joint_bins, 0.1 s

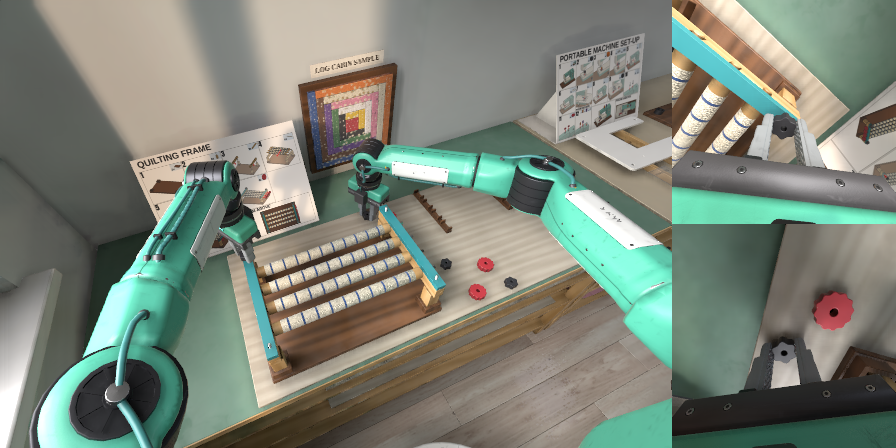R joints 79 40 -85 63 -97 84 -75, 736 -366 25, 0 0 -100, -99 -14 0, 26. L joints 102 0 -115 44 116 -82 141, 762 8 154, -1 1 -100, 98 19 -1, 26. Torso joints 578. Base. Camera 296 112 709, 52 -42 -75, -67 -74 -5

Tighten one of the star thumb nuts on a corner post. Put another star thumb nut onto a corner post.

129 128 128 128 128 129 128 0 128 128 128 128 128 128 128 1 128 128 128 128
